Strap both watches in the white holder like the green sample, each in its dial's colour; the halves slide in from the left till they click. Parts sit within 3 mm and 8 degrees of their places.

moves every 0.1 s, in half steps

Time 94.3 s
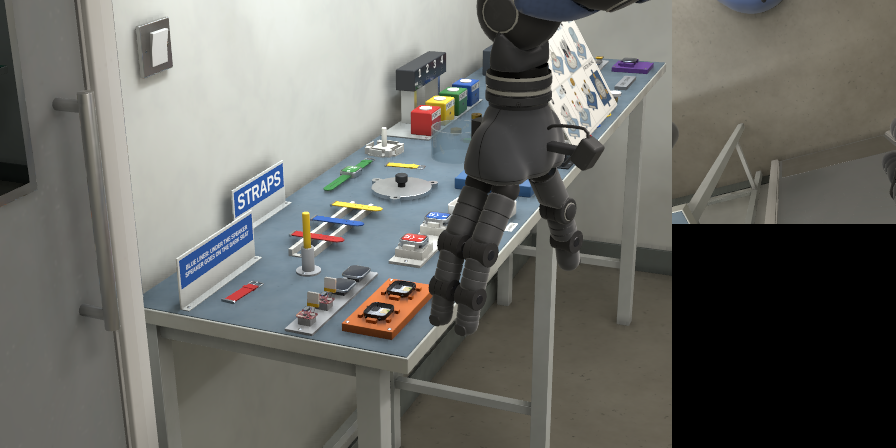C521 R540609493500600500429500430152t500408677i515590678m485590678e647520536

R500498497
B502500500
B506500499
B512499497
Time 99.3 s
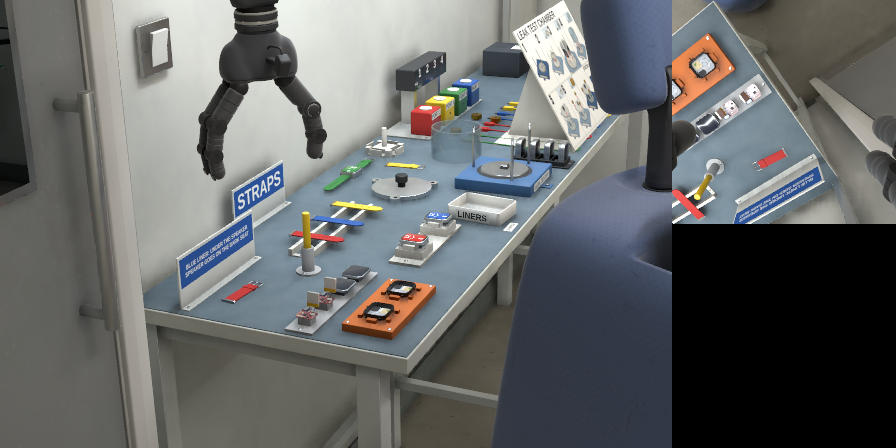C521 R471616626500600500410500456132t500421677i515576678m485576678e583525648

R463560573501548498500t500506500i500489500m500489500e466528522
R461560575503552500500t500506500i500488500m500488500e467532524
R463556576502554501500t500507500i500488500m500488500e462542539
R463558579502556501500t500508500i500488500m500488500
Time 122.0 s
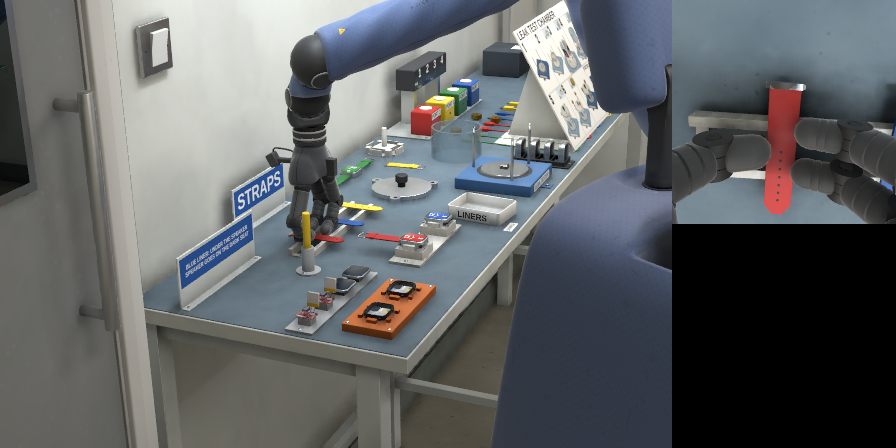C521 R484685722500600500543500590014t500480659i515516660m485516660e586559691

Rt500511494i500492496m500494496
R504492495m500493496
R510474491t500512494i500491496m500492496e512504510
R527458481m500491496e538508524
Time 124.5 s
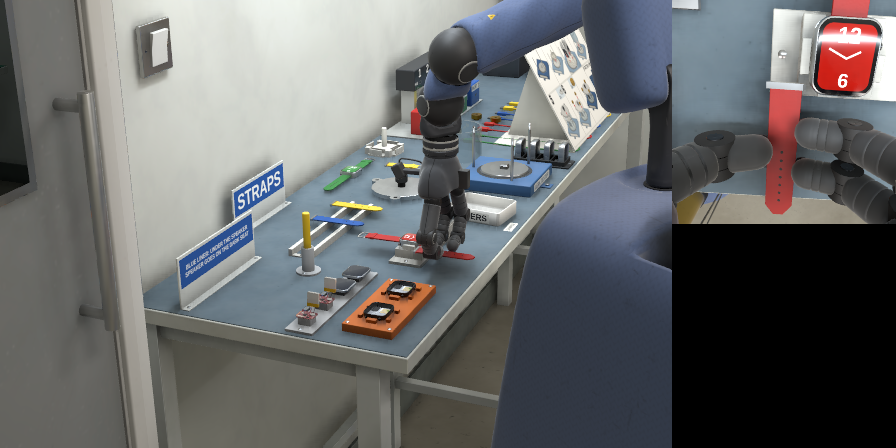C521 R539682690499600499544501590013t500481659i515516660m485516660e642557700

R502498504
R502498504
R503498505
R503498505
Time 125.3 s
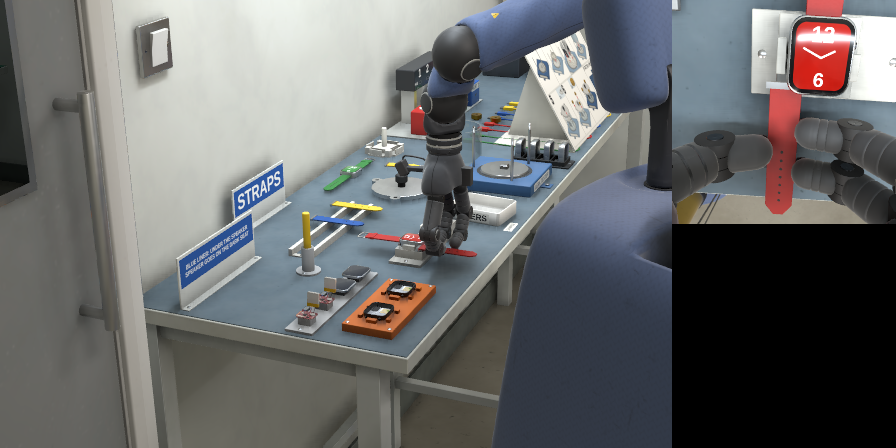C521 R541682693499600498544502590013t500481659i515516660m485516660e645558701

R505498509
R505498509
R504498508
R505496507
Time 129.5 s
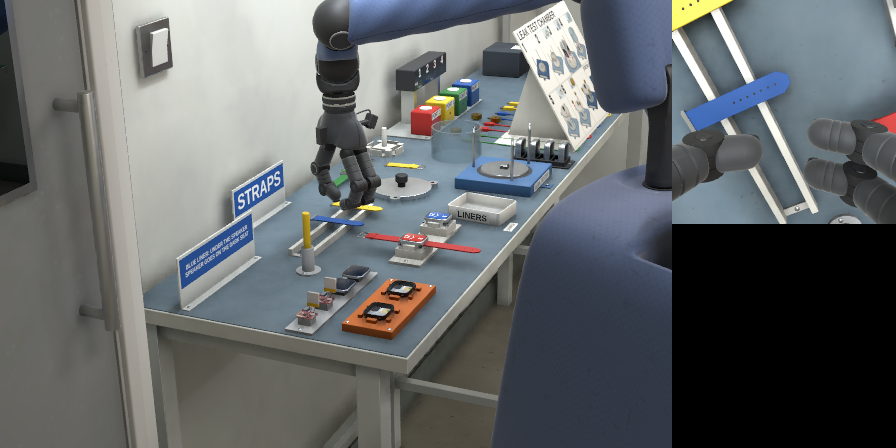C521 R498672729501600499560499420028t500474658i515525660m485525661e603566702

R435498534502592501500e428520487
R430498531502590501500e427530491
R429500526502588501500e423528486
R422500519502586504500e418530483
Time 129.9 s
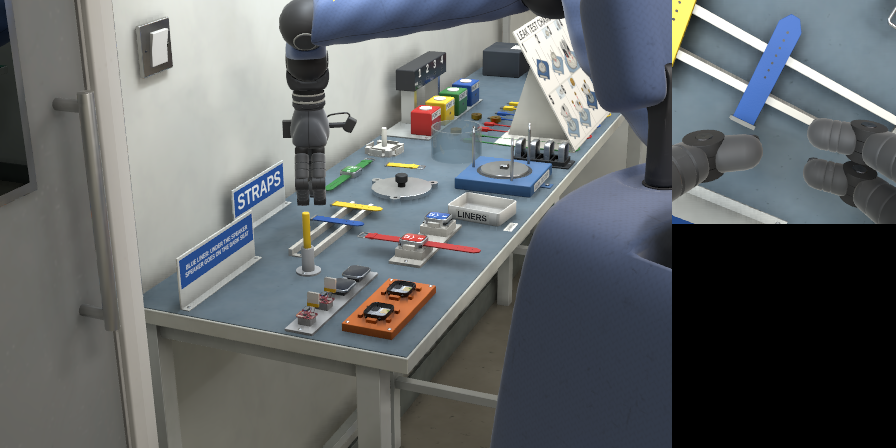C521 R482673737499600499490498400028t500474658i515525660m485525661e587571699

R418498508503584503500e418530476
R414496491503580503500e418528471
R411496473502572504500e419528469
R414498450502546504500
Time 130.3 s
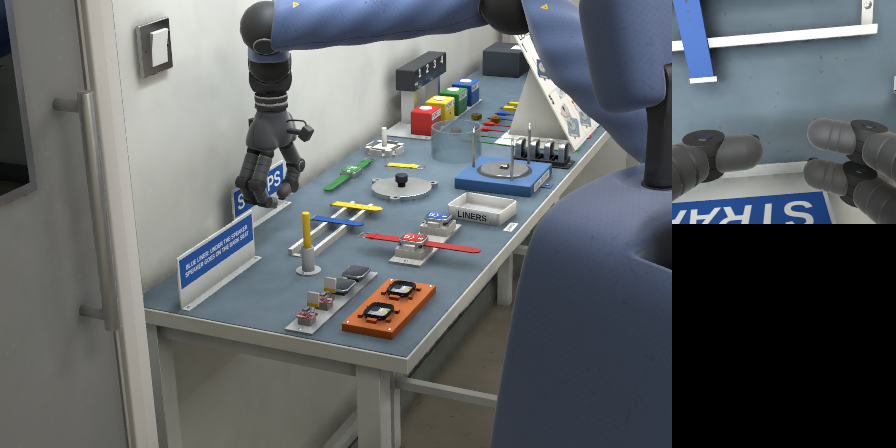C521 R463673735497600500440498420028t500474658i515525660m485525661e571575693

R423498433503518503500e443512466
R433498418e452492458
R440498409e458492460
R449496405e466500469
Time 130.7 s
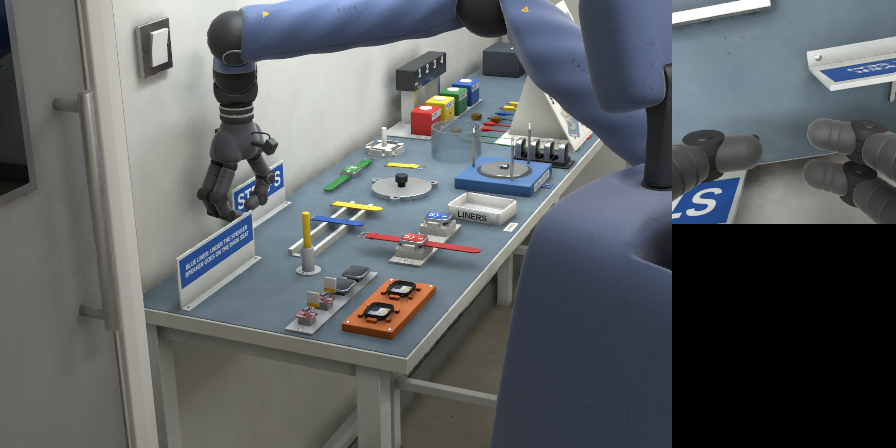C521 R449673718496600501437499422028t500474658i515525660m485525661e560574685

R453498404e466504472
R459498406e469504474
R460498410499500502500e469504474
R466498419
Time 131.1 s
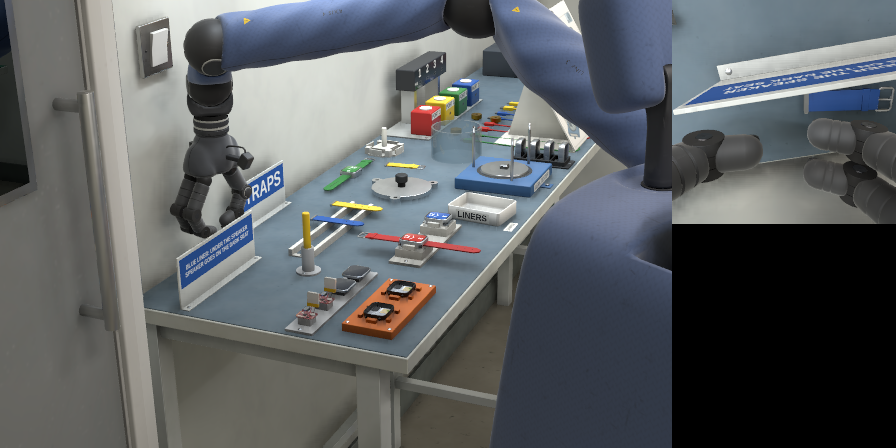C521 R441673700496600501438499422028t500474658i515525660m485525661e554574680

R470498433
R477498450
R483500465
R491498480
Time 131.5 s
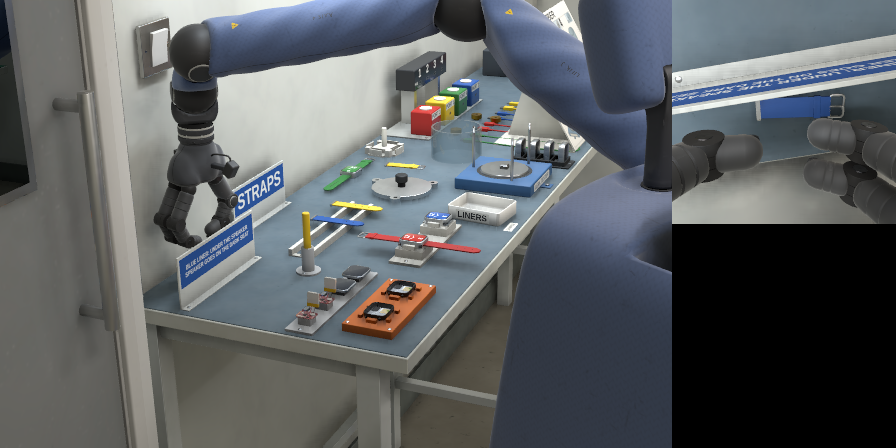C521 R436673691496600501438498422028t500474658i515525660m485525661e550574676

hold
hold
hold
hold
R501506496t500505500i500495499m500494499
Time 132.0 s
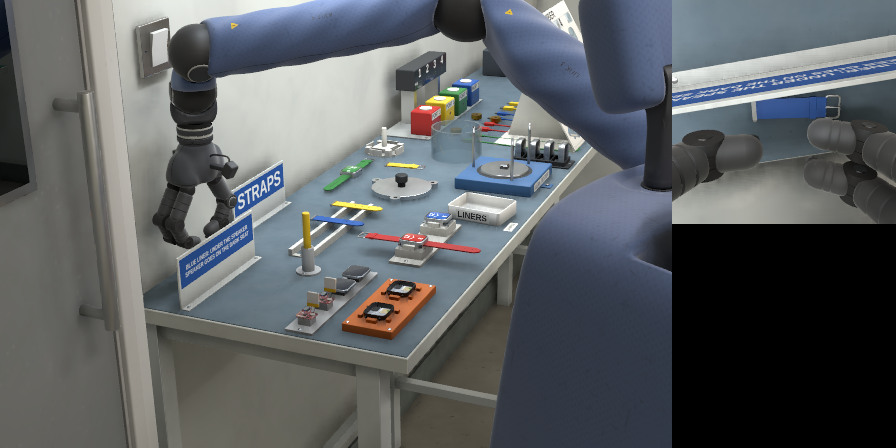C521 R436673690496600501438498422028t500474658i515525660m485525661e550574676

R502514494
R501526496t500505500i500495500
R500536497502502501500i500496500m500497500
R500542497t500499500i500501500m500500501
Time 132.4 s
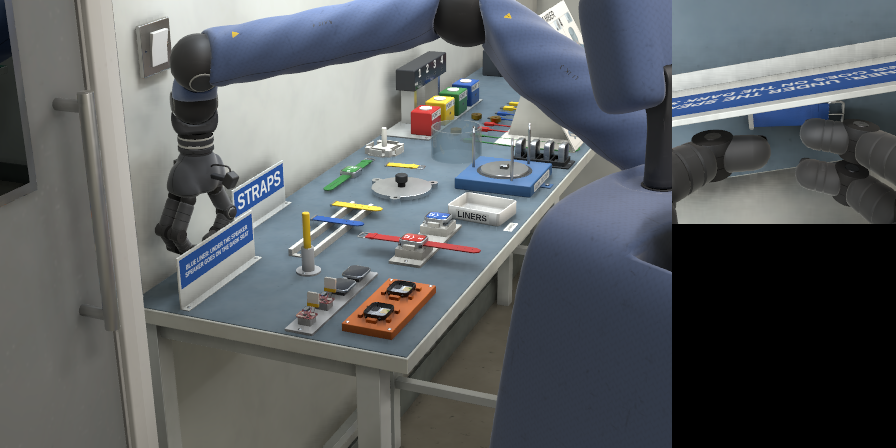C521 R436679690495600501437498422017t500480658i515519660m485519660e550577678

R501540498t500500499i500498499m500498499
R503530497t500502500i500498500m500499500
R501518496t500503499i500497499m500497499
R501508496t500507497i500494498m500494498
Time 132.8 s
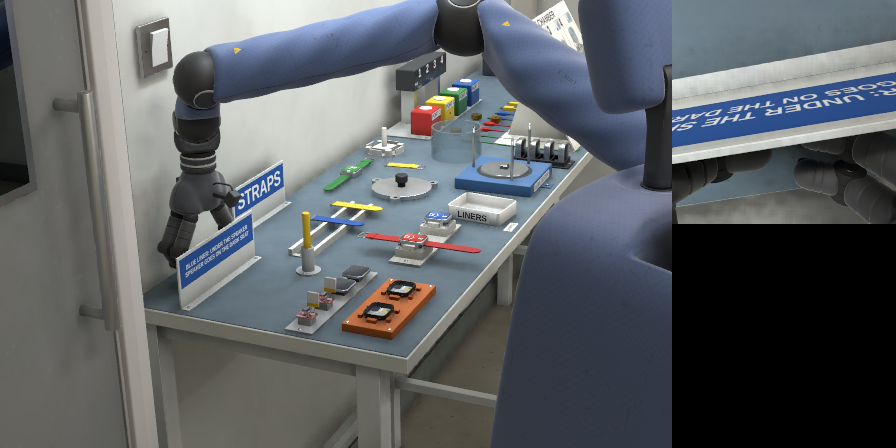C521 R436686690495600501437498422014t500481658i515517660m485517660e550581681

Rt500501500i500499500m500499500
Rt500499501i500501501m500502501
Rt500497502
Rm500502501
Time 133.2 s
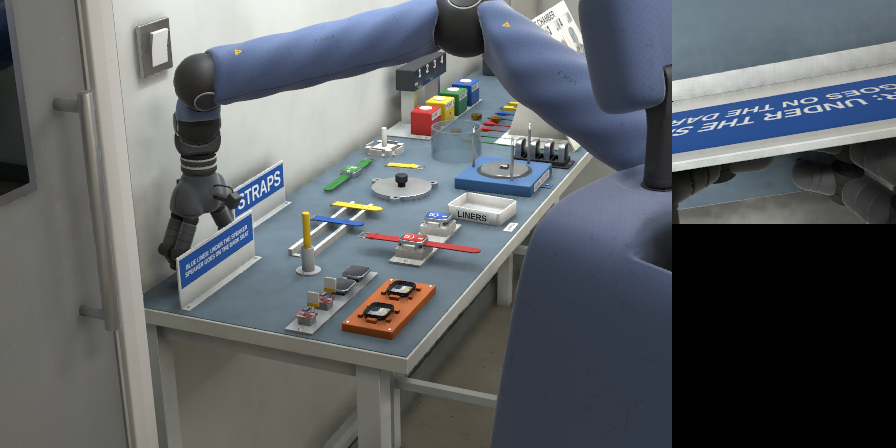C521 R436686690495600501437498422012t500482658i515516660m485517660e550581681

R498502499
R498506499
R500508497
R500506497
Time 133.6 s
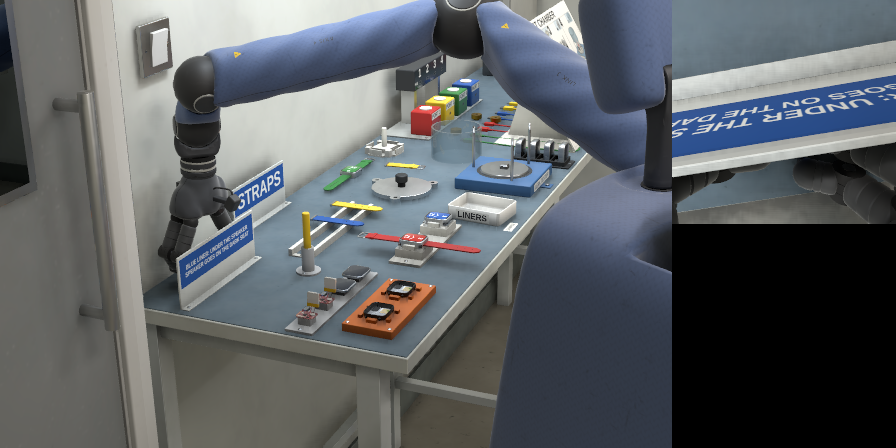C521 R436687690495600501437498422013t500481658i515517660m485517660e550582681

R500504497
R500504497
R500498497
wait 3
Rt500500501
hold
hold
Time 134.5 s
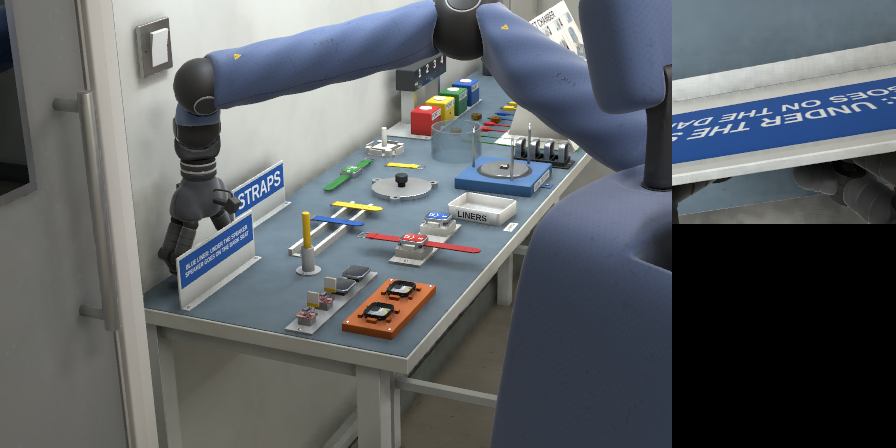C521 R436688690495600501437498422013t500481659i515517660m485517660e550582681

R502498501498498499500t500499501
R505500507
R507500514501496498500
R511500522
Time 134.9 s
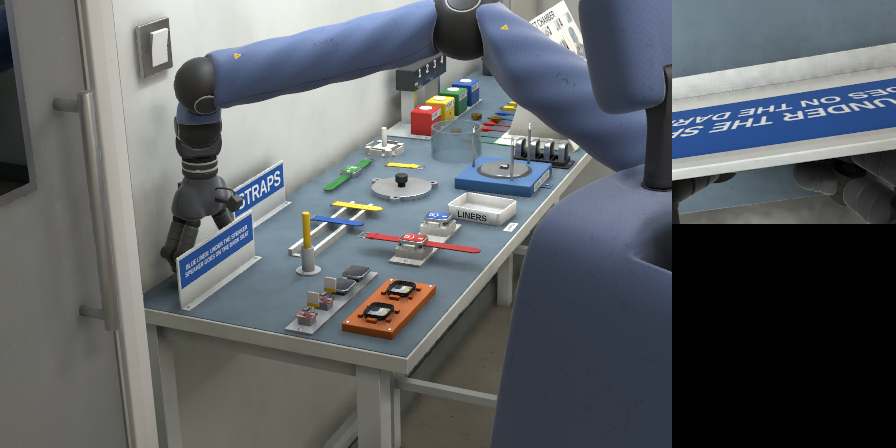C521 R437688692496600501439499421013t500482658i515517660m485517660e550582681

R514500530500498500500
R516502537
R518502541t500498501
R521500541
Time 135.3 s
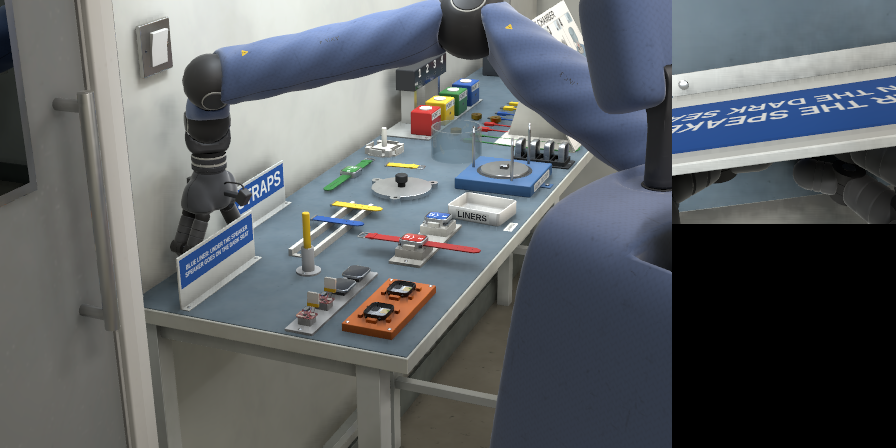C521 R440688700496600501439498421012t500483658i515517660m485517660e552583684

R521500541t500497502i500501501
R523500538
R526502537500502500500t500496502
R527502536500506500500
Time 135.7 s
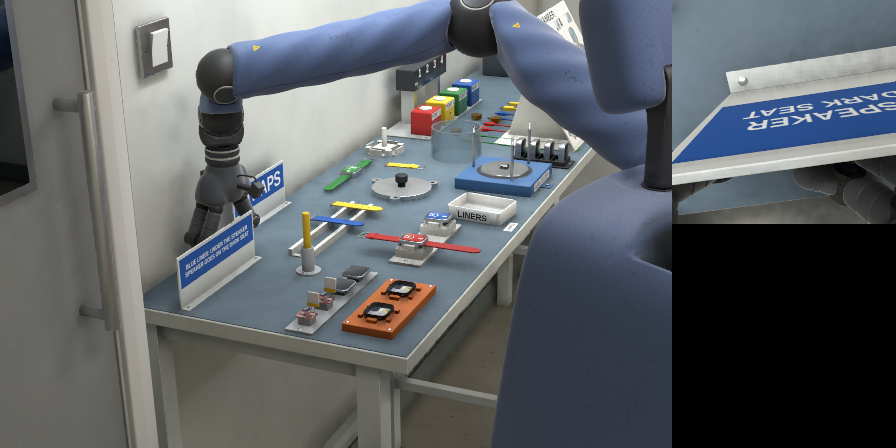C521 R445688708496600501438498421014t500480659i515518660m485517660e556583687

R526502535500512500500
R526500532501520498500t500501500
R527500530501526498500t500502499
R527500527501530498500
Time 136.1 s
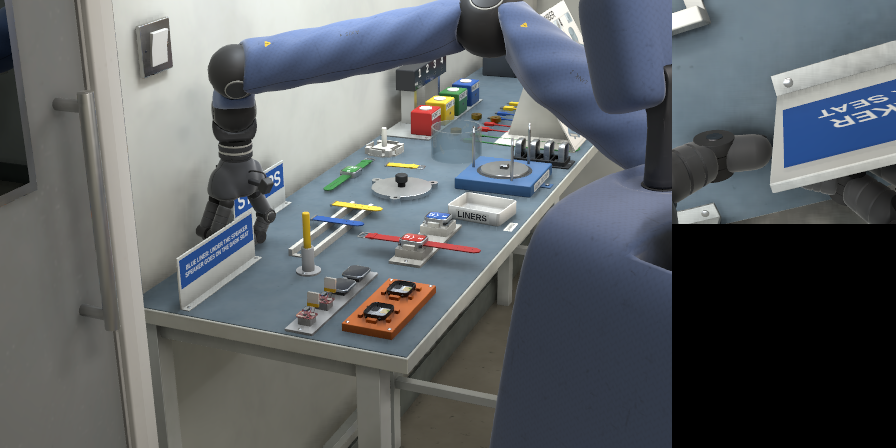C521 R451688715496600501427498431015t500480659i515518660m485517660e561584691

R527500527502532501500
R527500527502534501500
R527502527501536498500i500499501
R525502526501536498500
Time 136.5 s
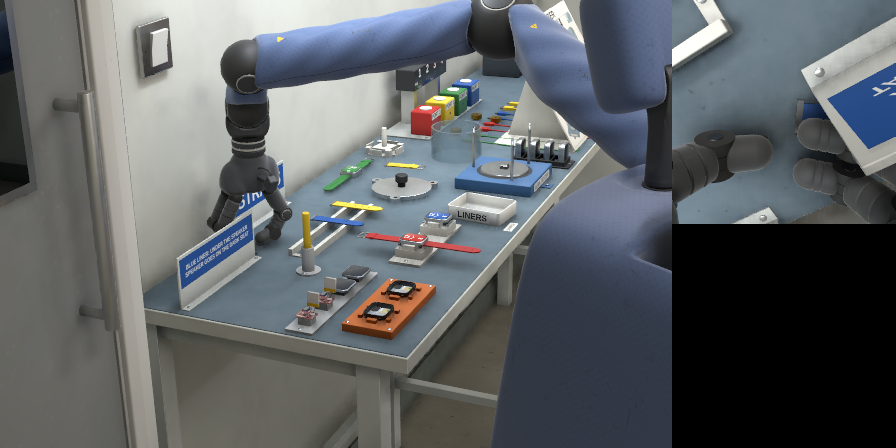C521 R456688721497600502413498451014t500481659i515518660m485517660e565586696

R525502526501534498500
R528500526501532498500
R525500523501530498500
R523500522501528498500
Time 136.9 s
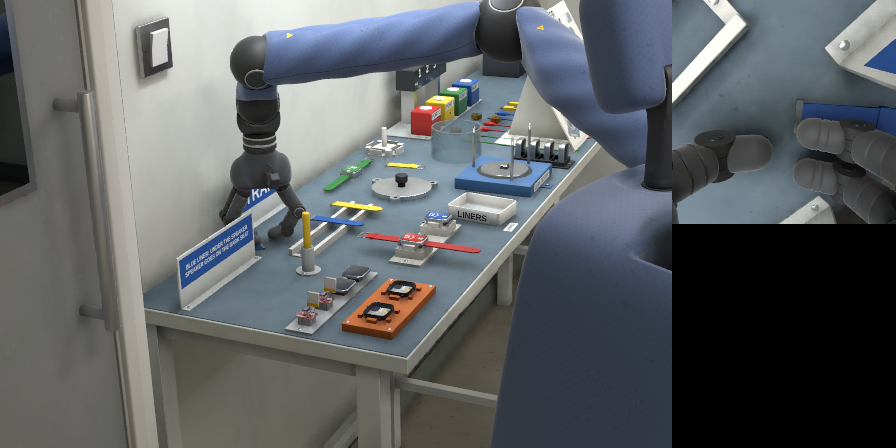C521 R461688726498600503404499472014t500481659i515518660m485517660e569588699

R519502518501524498500
R515502513502518501500
R511500509502512501500
Ri500499501
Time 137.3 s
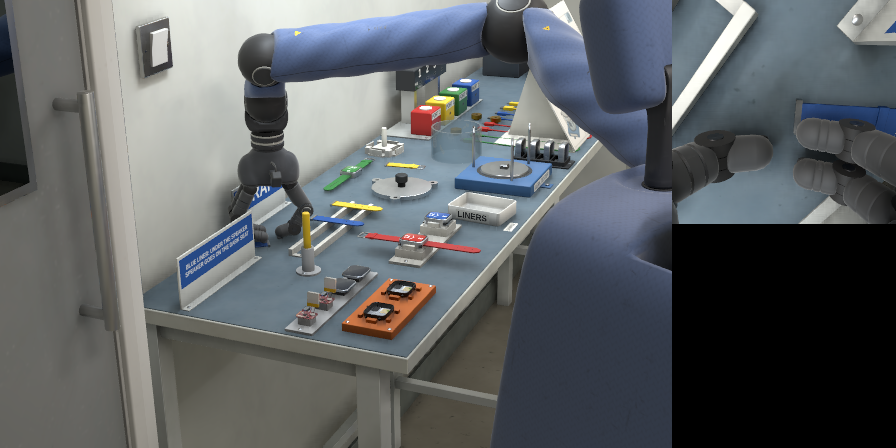C521 R464688729497600504402498483014t500481659i515517660m485517660e572589701

hold
R500500497501500498500
Ri500500501
R506500499501498498500
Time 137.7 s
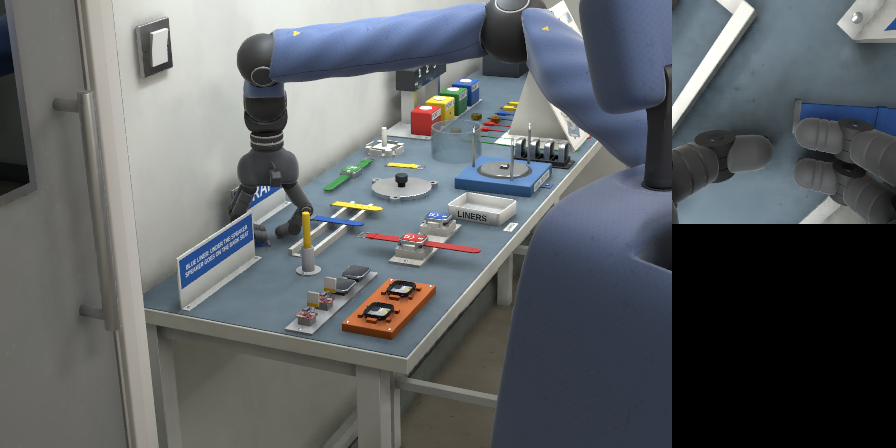C521 R463688729498600504402498483014t500481659i515517660m485517660e572589701

R510500503500494500500
R515502510500492500500
R521502515500488500500
R524500515501486498500
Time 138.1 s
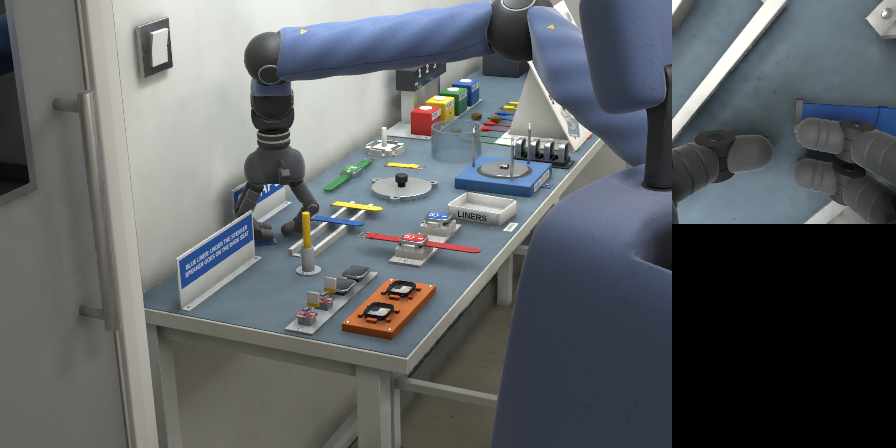C521 R467688732497600503403498476014t500481659i515517660m485517660e575588702

R523500514501486498500
R519500511500490500500
R515500510500492500500
R509500505
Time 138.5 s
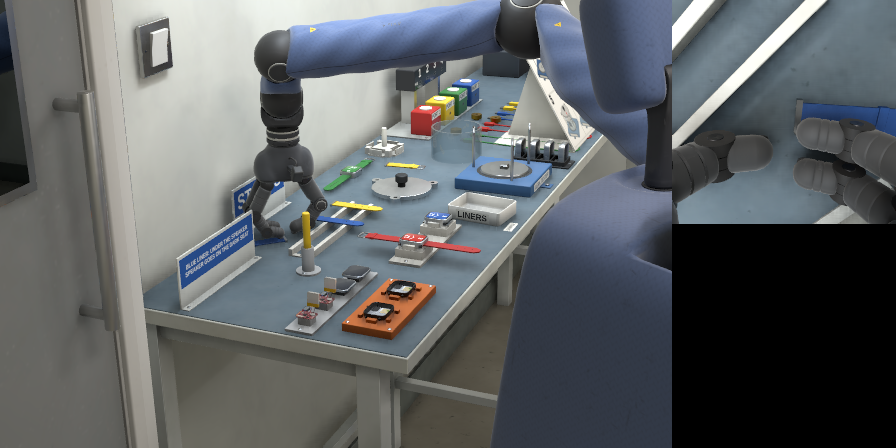C521 R470688734497600503405498469014t500481659i515518660m485517660e578588704

R503500500
hold
hold
R500490497501486498500t500496500i500504500m500504500e490484487
R498478496498470499500i500505500e486464476
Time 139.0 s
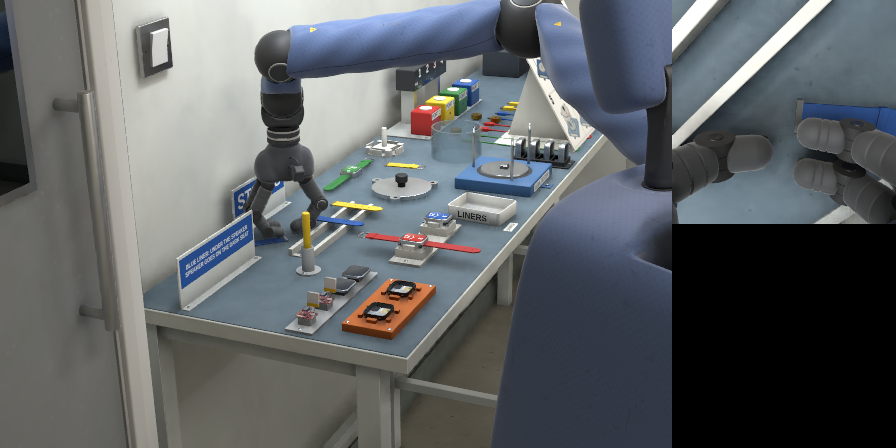C521 R470687734498600503406499466016t500480659i515518661m485518660e578586703

R496468492498448499500e486458470
R496466489498430499500m500502500e485464472
R493466486500416497500e482466469
R488468483500408497500i500500499
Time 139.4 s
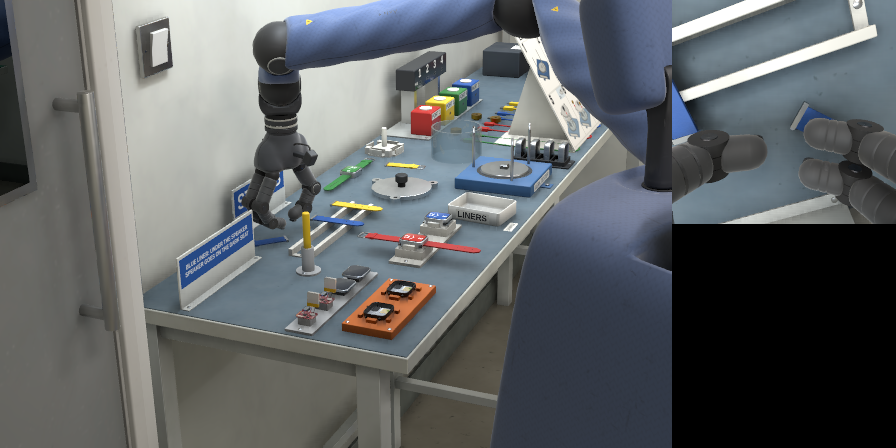C521 R470681733498600501432499427023t500477659i515522661m485522660e576577697

R485474480498408499500
R484476482498412499500
R481484482500414500500
R475492480501412498500
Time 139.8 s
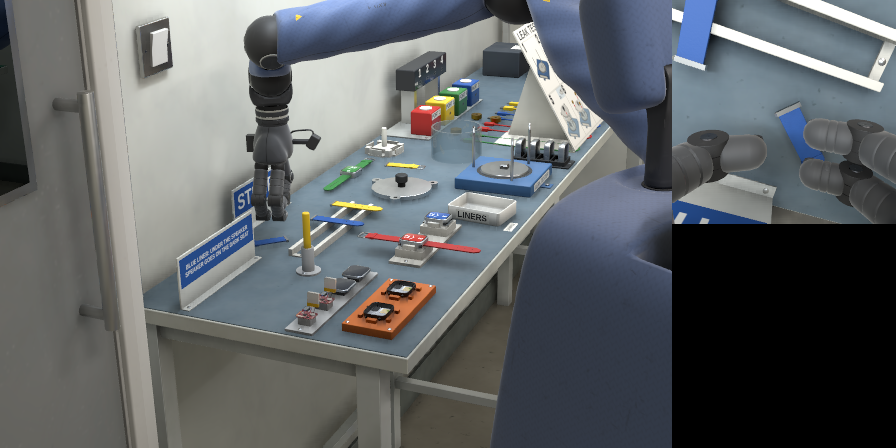C521 R466677729499600500489500401023t500477659i515522660m485522660e571570690

R477512478501424498500e464504478
R481532482501446498500e474526500
R490542487500470500500e486542520
R496540492e492542522
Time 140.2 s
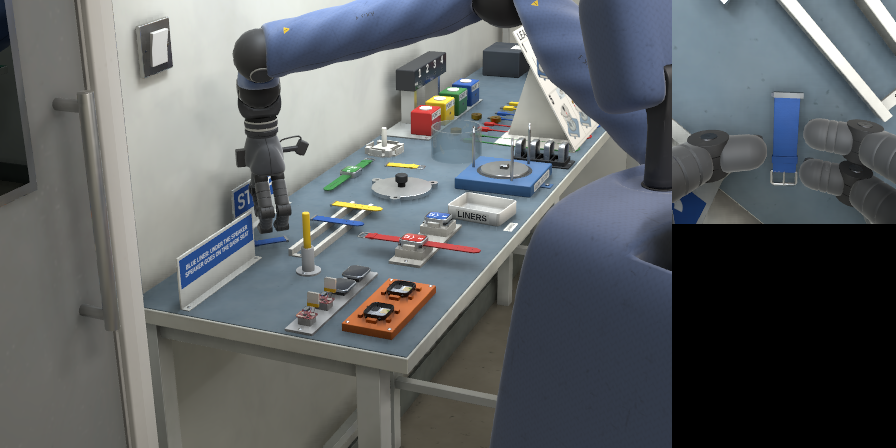C521 R462683726500600500531500405023t500477659i515522660m485522660e567572688

R501524493e496528515
Re495514506
hold
hold
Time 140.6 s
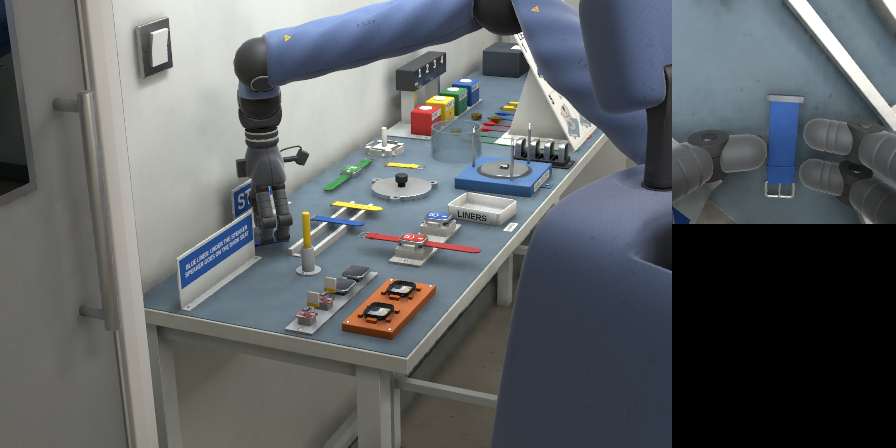C521 R463686726500600500531500405023t500477659i515522660m485522660e567575690

hold
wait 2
R500498497
R500502497
R500506497500498500500
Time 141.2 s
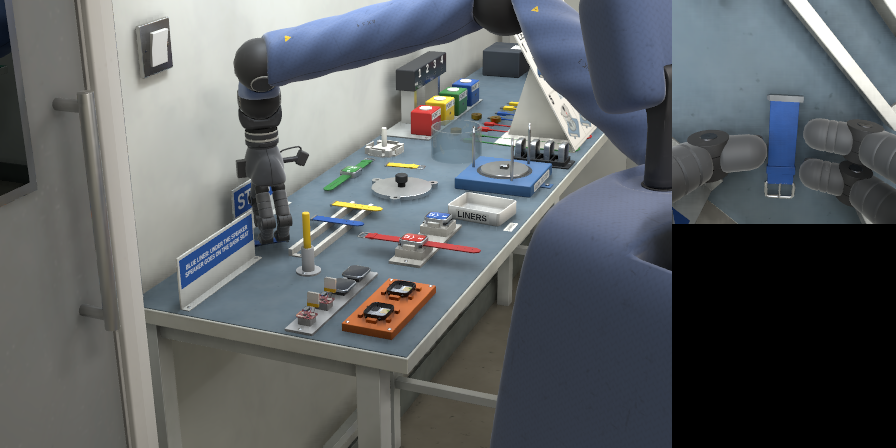C521 R462686726500600500531500405023t500477659i515522660m485522660e567575691

R498506499
R500506500
R500506497
R500506497
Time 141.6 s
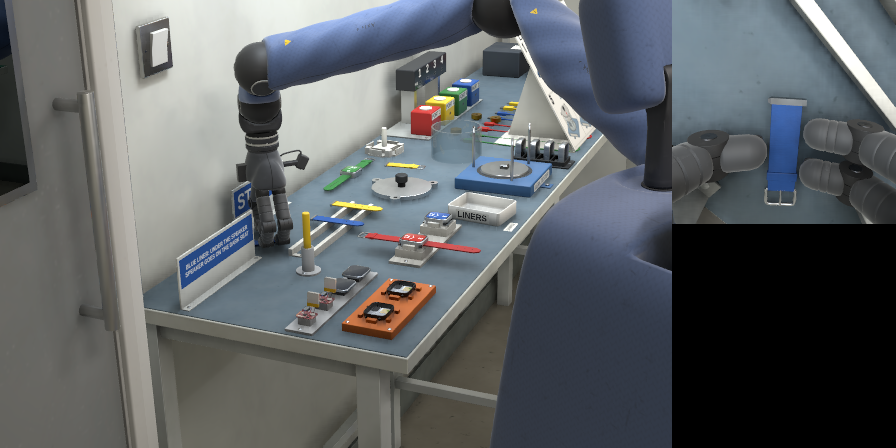C521 R462688726500600500532500405023t500477659i515522660m485522660e567576691

R500504497500498500500
R500504497
R500496497
R500496497
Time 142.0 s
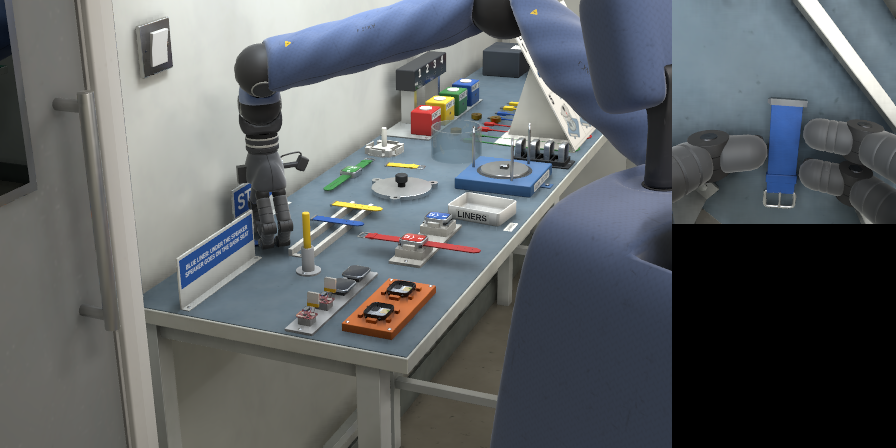C521 R462689726500600500533500406023t500477658i515522660m485522660e567576691

hold
hold
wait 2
Rt500505500i500496500m500495500
hold
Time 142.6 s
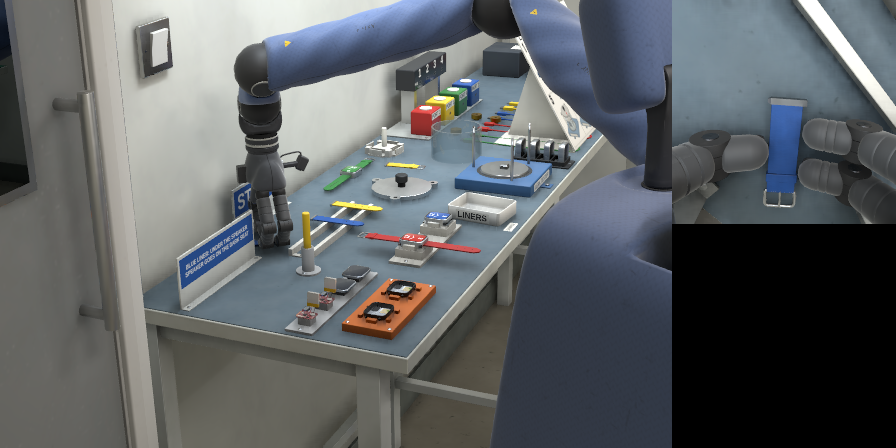C521 R462689726500600500533500406018t500479658i515520660m485520660e567576691

Ri500496500m500495500
Rt500503500i500496500m500495500
Rt500498500i500496500m500499500
Rt500499499i500501500
Rt500503498i500498499m500497498
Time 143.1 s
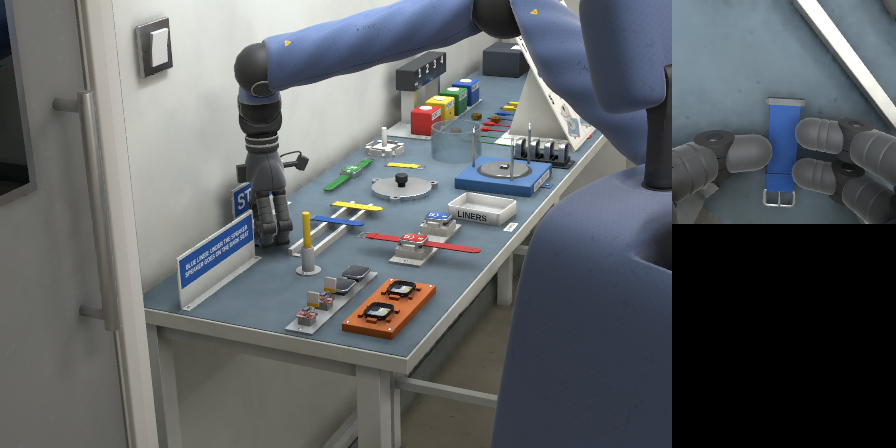C521 R462689726500600500533500406014t500480659i515517660m485517660e567576691

Rt500506497i500497498m500495497
R507490498503502500500t500504498i500497499m500496498
R520474498503504500500t500506498i500496499m500495498
R545462499500512500500t500506497i500496498m500494498
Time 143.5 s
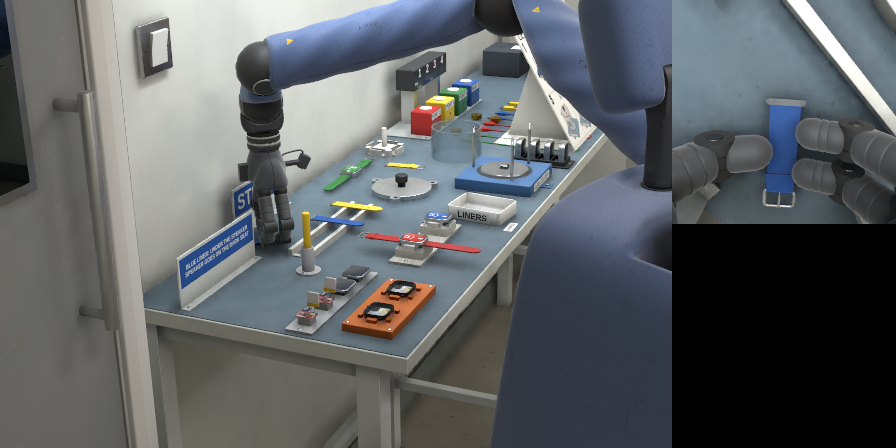C521 R464687726500600501532501405014t500481659i515517660m485517660e569575691

R577460499500524500500t500507497i500495498
R602472499500534500500t500508496m500493497
R616478498500540500500
R622484497498546499500t500509495i500493497m500492496e616490545
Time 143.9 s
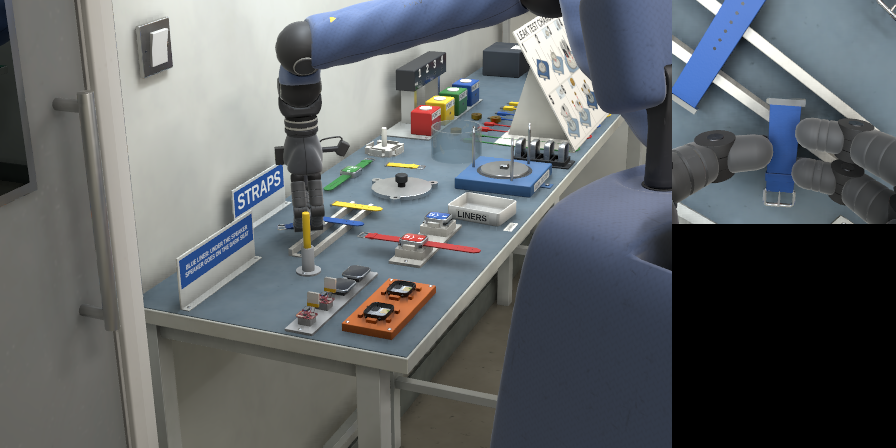C521 R483681726499600501510501401013t500481659i515517660m485517660e590570699

R622486497498550499500e616494539
R621486499498548499500e612500534
R621488502498546499500t500510494i500492496m500491496e613504529
R613492505498542499500
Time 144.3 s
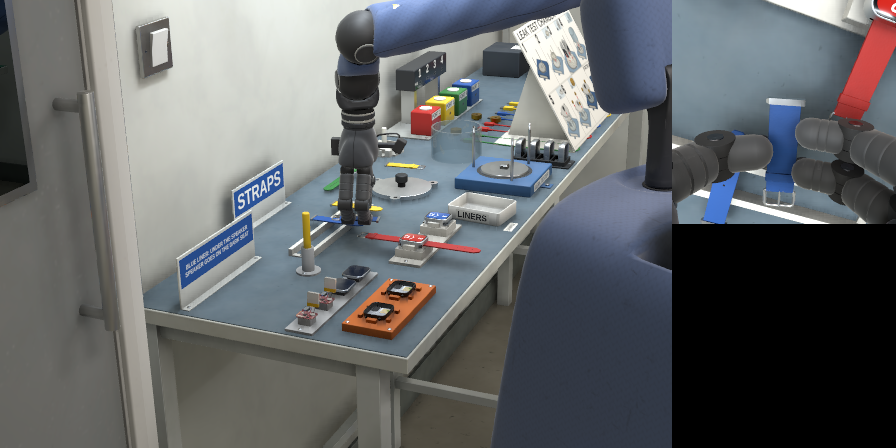C521 R508679726499600501476501403013t500481659i515517660m485517660e616568706

R599498507500534497500t500511494m500490496
R571512505500524497500
R541520503500514497500
R520520501498508499500t500512493i500491496m500490495
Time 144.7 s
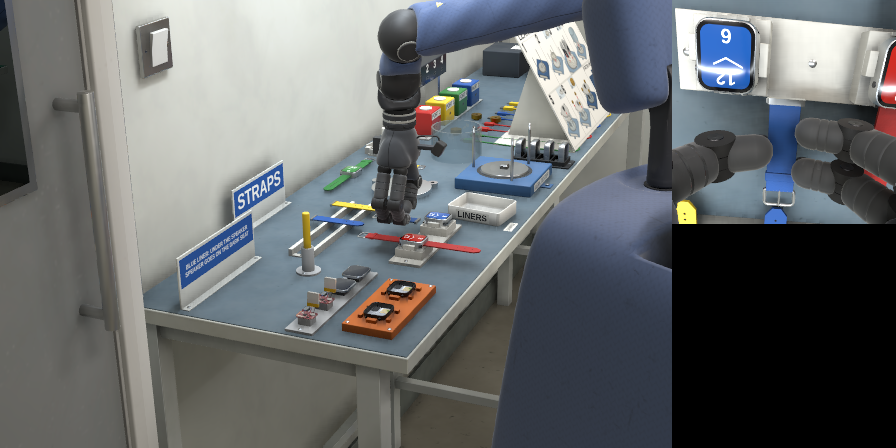C521 R524681727499600501458501409013t500481659i515517660m485516661e631571709

R506510499
hold
hold
R500496497501500498500
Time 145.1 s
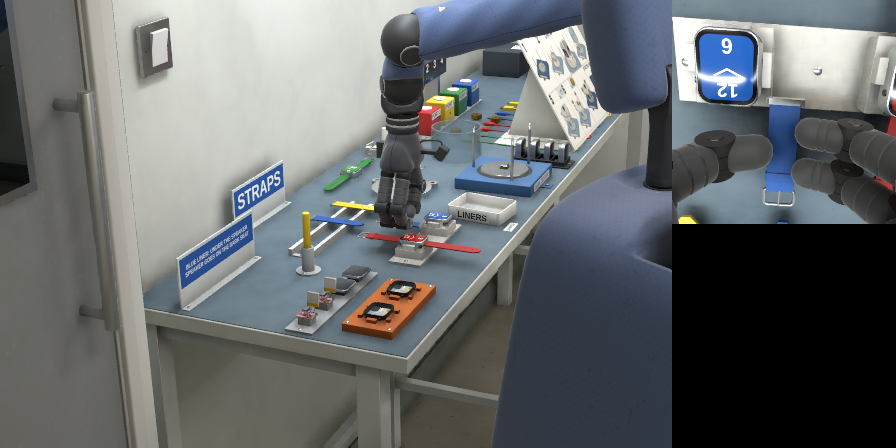C521 R525682728500600500457500410013t500481659i515516660m485516661e631572710

hold
hold
hold
R503496500503502497500
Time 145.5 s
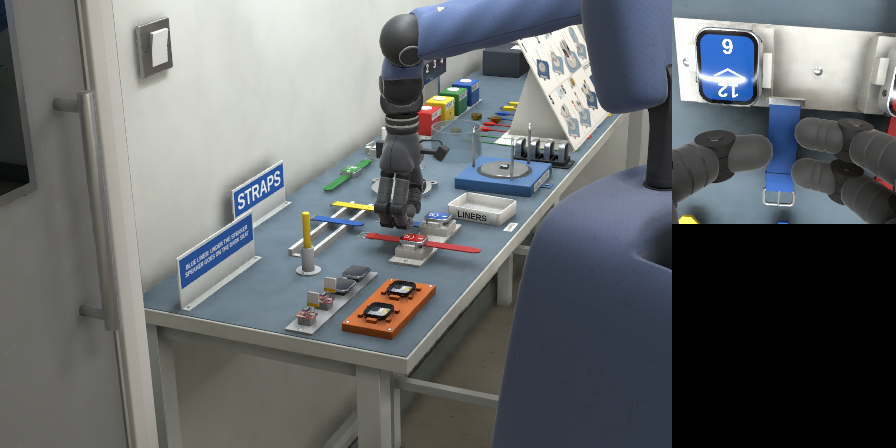C521 R525682728500600501457501410013t500481659i515516660m485516661e631572710

R503496503505502497500
R503496503
R503496503
R503496505
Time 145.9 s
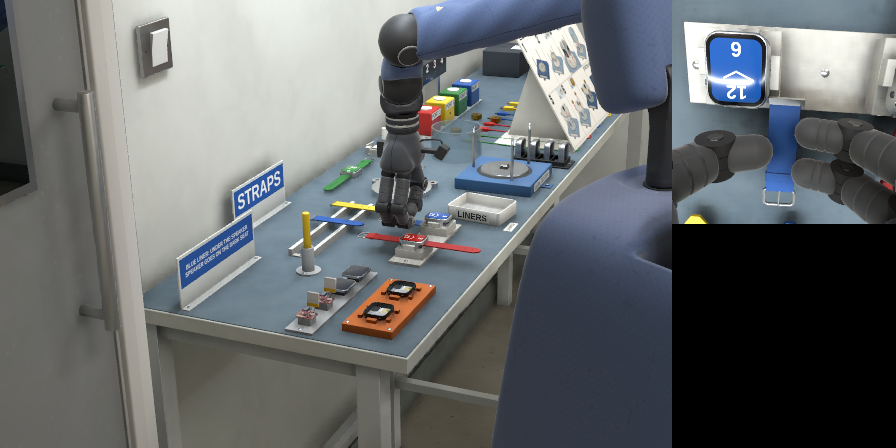C521 R526682729502600503456503410013t500481659i515516660m485516661e630571709

R502498507
R505498507
R505498507
R504496508
